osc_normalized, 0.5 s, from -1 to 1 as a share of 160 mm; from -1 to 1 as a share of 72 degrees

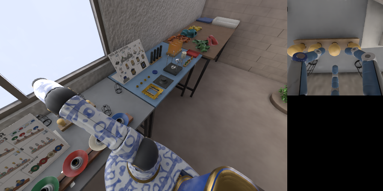R 666 80 939, 1 0 -100, 54 84 0, 60, tips 0 -38 146, 32 19 146, -33 19 146. Base. Camera -12 90 1601, 40 -51 -76, -78 -62 0

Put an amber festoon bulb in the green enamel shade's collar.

[-0.006, -0.007, -0.123, -0.005, -0.003, 0.000, 0.16, 0.000, 0.000, 0.000, 0.000, 0.000, 0.000, 0.000, 0.000, 0.000, 0.000, 0.000, 0.000]
